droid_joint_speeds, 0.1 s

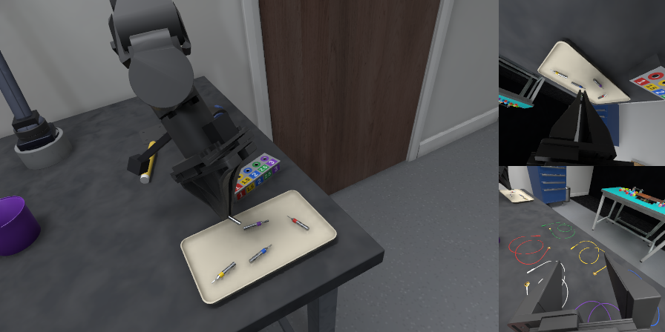R joints -40 -3 146 12 23 95, 360 -327 119, 72 60 -35, 69 -63 35, 75. L joints 8 5 117 28 107 39, 434 268 56, 51 22 -83, -54 84 -11, 5. Camera 745 207 372, -74 26 -62, 43 90 -13

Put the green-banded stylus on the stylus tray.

[0.00, 0.00, 0.00, 0.00, 0.00, 0.00, 0.00, 0.20, 0.04, 0.17, -0.40, 0.24, -0.40, 0.96]
